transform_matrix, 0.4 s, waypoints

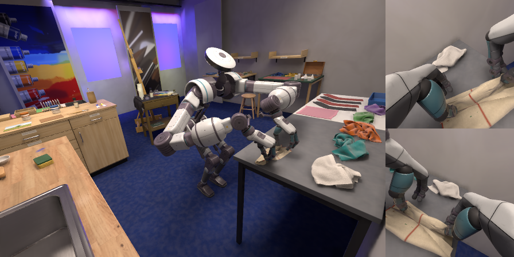R 728 -275 856, 5 26 -96, 99 13 8, 0, tips 21 47 154, 31 63 155, 6 60 154. L 737 -119 858, -4 0 -100, -100 -6 4, 40, tips 21 -28 153, 30 -88 155, 6 -88 154. Base. Camera 1107 -1068 1407, -72 57 -41, 65 76 -8
right matrix: -0.145 0.988 0.049 0.728 0.957 0.128 0.259 -0.275 0.250 0.085 -0.965 0.856; gripper: 0.000; thumb: 0.021 0.047 0.154; index: 0.031 0.063 0.155; middle: 0.006 0.060 0.154
left matrix: 0.055 -0.998 -0.039 0.737 -0.998 -0.055 0.001 -0.119 -0.003 0.039 -0.999 0.858; gripper: 0.040; thumb: 0.021 -0.028 0.153; index: 0.030 -0.088 0.155; middle: 0.006 -0.088 0.154
base: 0.000 0.000 0.000

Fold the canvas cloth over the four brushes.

right matrix: -0.146 0.988 0.051 0.727 0.956 0.127 0.266 -0.276 0.256 0.088 -0.963 0.856; thumb: 0.023 0.068 0.146; index: 0.029 0.049 0.149; middle: 0.007 0.055 0.152
left matrix: 0.056 -0.998 -0.038 0.736 -0.998 -0.056 0.000 -0.123 -0.003 0.038 -0.999 0.858; gripper: 0.039; thumb: 0.021 -0.027 0.153; middle: 0.006 -0.088 0.155
